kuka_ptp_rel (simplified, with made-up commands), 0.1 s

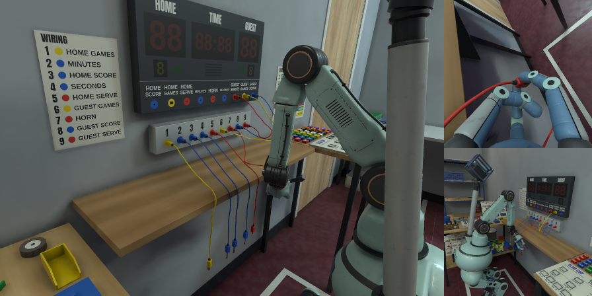R joints -4 27 141 -106 51 0, 334 -160 766, 27 -72 -64, -20 61 -77, 21, tips 0 27 100, 14 4 146, -13 4 146. Torso joints 154. Base. Camera -92 719 1262, 62 -72 -32, -74 -67 5

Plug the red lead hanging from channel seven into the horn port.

PTP_REL {A1 0.93, A2 -6.12, A3 0.11, A4 7.74, A5 -2.28, A6 -9.32}
GRIP(6.1)
